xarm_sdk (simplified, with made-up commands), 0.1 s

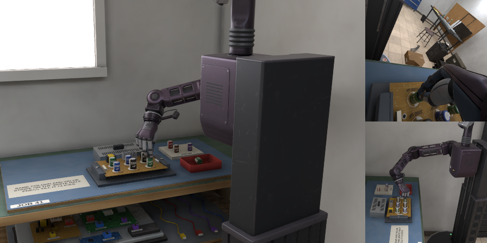R 466 24 85, 1 1 -100, -61 79 0, 0, tips 13 36 104, 20 42 105, 5 41 104, -8 33 50, -18 34 45. Base. Camera -791 756 566, 80 -55 -24, -57 -82 1
arm.set_servo_cartesian([466.5, 23.7, 85.4, -180.0, 0.5, -142.6])
arm.set_gripper_position(0)
arm.move_thumb(12.5, 35.6, 104.0)
arm.move_index(19.8, 42.0, 105.0)
arm.move_middle(4.8, 40.7, 104.4)
arm.move_ring(-7.9, 33.5, 50.2)
arm.move_little(-17.5, 33.8, 45.3)
base.move(0.0, 0.0, 0.0)

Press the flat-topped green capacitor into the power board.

arm.set_servo_cartesian([465.4, 22.9, 71.9, -180.0, 0.1, -142.5])
arm.set_gripper_position(2)
arm.move_thumb(13.8, 47.6, 99.3)
arm.move_index(18.1, 36.3, 102.8)
arm.move_middle(4.7, 37.1, 102.6)
arm.move_ring(-8.0, 33.5, 49.4)
arm.move_little(-17.9, 34.3, 44.0)
base.move(-0.1, 0.0, 0.0)
